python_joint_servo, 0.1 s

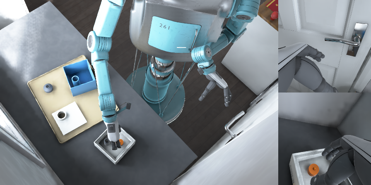R joints 24 16 -30 75 26 -48 17, 522 -144 100, -3 21 -98, 99 16 1, 59, tips 15 9 125, 21 83 126, 4 83 126. L joints -20 12 -34 139 122 97 -55, 308 243 259, 69 0 -72, 1 -100 0, 96, tips 15 12 123, 21 -106 124, 4 -106 125. Torso joints 422. Base. Camera 866 -72 1460, -40 -2 -92, -19 98 7
right.servo_j([0.420, 0.288, -0.516, 1.318, 0.453, -0.842, 0.291])
right.gripper.move(0.059)
right.move_thumb(0.015, 0.009, 0.125)
right.move_index(0.021, 0.083, 0.126)
right.move_middle(0.004, 0.083, 0.126)
left.servo_j([-0.354, 0.217, -0.593, 2.423, 2.125, 1.691, -0.960])
left.gripper.move(0.096)
left.move_thumb(0.015, 0.012, 0.123)
left.move_index(0.021, -0.106, 0.124)
left.move_middle(0.004, -0.106, 0.125)
torso.move(0.422)
base.move(0.000, 0.000, 0.000)

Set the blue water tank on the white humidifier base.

right.servo_j([0.413, 0.402, -0.547, 1.434, 0.595, -0.901, 0.151])
right.gripper.move(0.079)
right.move_thumb(0.015, 0.000, 0.124)
right.move_index(0.021, 0.094, 0.125)
right.move_middle(0.004, 0.094, 0.125)
